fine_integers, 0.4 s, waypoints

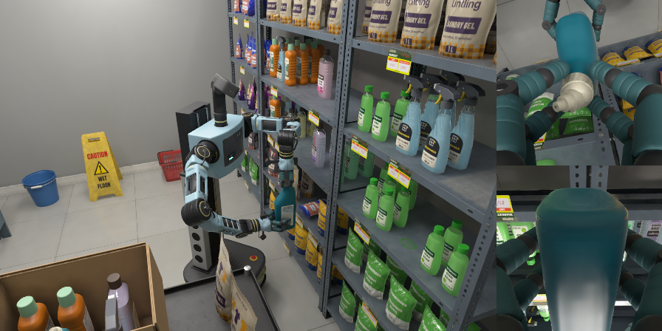R 428 -90 779, 71 70 0, -70 71 1, 50, tips 19 -32 131, 19 34 131, -19 33 131, -19 -33 131. L 430 -89 977, 0 0 -100, -49 87 0, 16, tips 18 16 131, 19 -16 130, -19 -16 130, -19 15 130. Camera 918 -1348 1772, -42 78 -46, 89 46 -4
42815,-9046,77948,-6024,14821,6136,4980,1881,-3226,13066,1857,3374,13122,-1857,3326,13111,-1857,-3253,13116,42967,-8946,97719,-8025,30373,66,1584,1850,1601,13054,1857,-1603,13006,-1857,-1593,13006,-1857,1529,12991

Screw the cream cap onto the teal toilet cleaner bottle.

42764,-9026,78045,-5511,14994,5507,3520,1857,-664,12288,1957,-622,11527,-1757,-669,11517,-1757,544,11623,42917,-9028,97774,-21801,22612,-17,2039,1850,1785,13096,1857,-1923,13077,-1857,-1790,13101,-1857,1779,13100
